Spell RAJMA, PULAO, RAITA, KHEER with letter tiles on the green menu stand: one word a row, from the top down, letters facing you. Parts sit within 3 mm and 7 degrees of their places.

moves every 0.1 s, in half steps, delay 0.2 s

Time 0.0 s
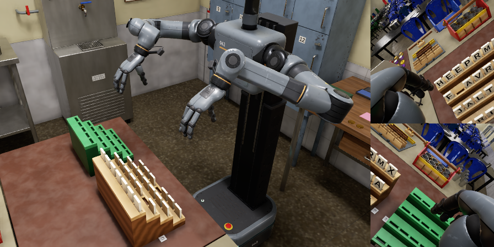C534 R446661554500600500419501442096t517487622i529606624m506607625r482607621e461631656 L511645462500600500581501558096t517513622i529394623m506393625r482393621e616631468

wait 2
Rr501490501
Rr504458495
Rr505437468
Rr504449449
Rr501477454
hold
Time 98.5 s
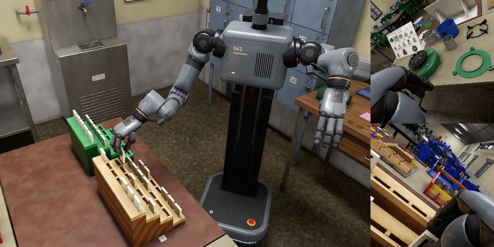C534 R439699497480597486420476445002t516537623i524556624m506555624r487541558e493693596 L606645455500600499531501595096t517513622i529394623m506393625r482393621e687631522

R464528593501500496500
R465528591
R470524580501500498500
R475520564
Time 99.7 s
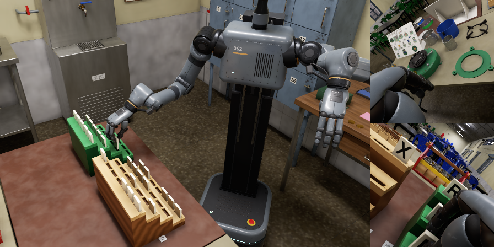C534 R428709528482598487420478445002t516537623i524556624m506555624r487542557e499692622 L606645455500600499531501595096t517513622i529394623m506393625r482393621e687631522

R498504499500496500500
R498508499500494500500
R499512502
R500514500
R500518500e499498504
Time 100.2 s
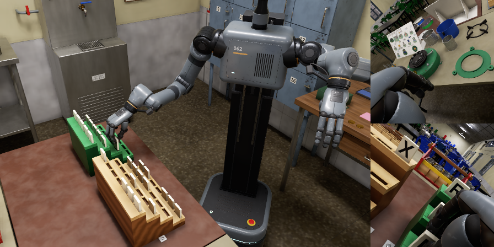C534 R428711528483598487421478443002t516537623i524556624m506555624r487542557e499692623 L606645455500600499531501595096t517513622i529394623m506393625r482393621e687631522

R500518500t504526488i499486494m500488494r500501500
R500512500t501509497i500495498m500496498r500501500
Rt500499500i500501500m500501500r500499500
Rt500499500i500501500m500501500r500499500
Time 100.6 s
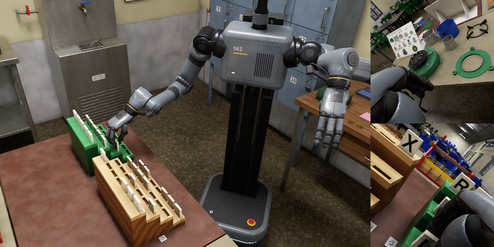C534 R428715528483598486421478443003t516536623i524556624m506556624r486543557e499692624 L606645455500600499531501595096t517513622i529394623m506393625r482393621e687631522

Rt500499500i500502500m500502500
Rt500499500i500502500m500502500
Rt500496500i500505500m500505500r500500502
Rt500495500m500505500r500499505
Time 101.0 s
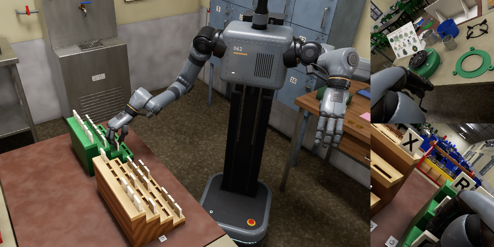C534 R428715528483598486421478443008t516535623i525559625m506558624r487542557e499692624 L606645455500600499531501595096t517513622i529394623m506393625r482393621e687631522

Rr500499505
Rt501499500r500499506
Ri500501500r500499505
R500498500
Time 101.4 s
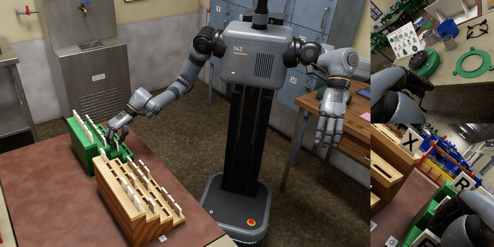C534 R428715528483598486421478443016t517530623i525563625m506563624r487540563e499692624 L606645455500600499531501595096t517513622i529394623m506393625r482393621e687631522

R500494500r500500502
R500480500
R501466498r500500501
R506462492
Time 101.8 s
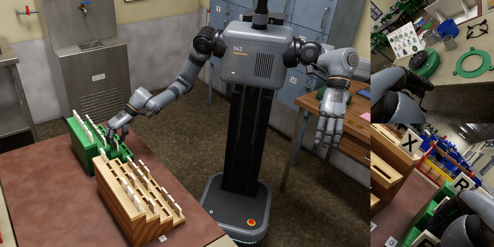C534 R428712528483598486421478443016t517531623i525563625m506563624r487540566e499692624 L606645455500600499531501595096t517513622i529394623m506393625r482393621e687631522

R513466480
R528480456
R542494437502502501500
R554500420500502503500
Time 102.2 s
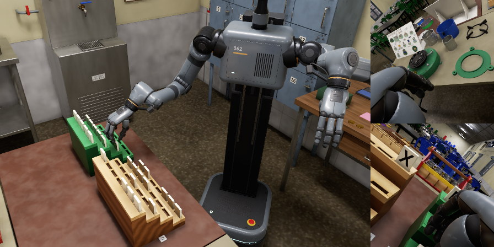C534 R432706521482598487421478443016t517531623i525563625m506563624r487540567e497692619 L606645455500600499531501595096t517513622i529394623m506393625r482393621e687631522

R559502414499502502500
R561502408499502502500
R561500408499502502500
R561500411498502503500e506502428
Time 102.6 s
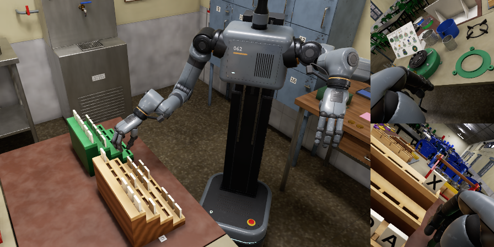C534 R445706502481597487420476444016t517531623i525563625m506563624r487540567e498695604 L606645455500600499531501595096t517513622i529394623m506393625r482393621e687631522

R560502412499502504500e508498429
R552502424e510494436
R541502438
R526504462
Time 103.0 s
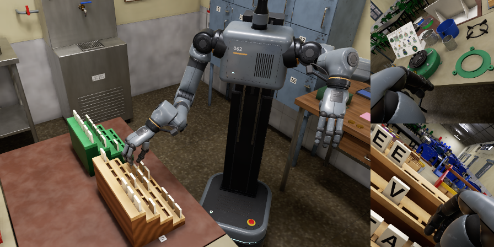C534 R455707486478597487420474446016t517531623i525563625m506563624r487540567e500695589 L606645455500600499531501595096t517513622i529394623m506393625r482393621e687631522

R513506482
R504506495
R500502500
R500502500500502500500
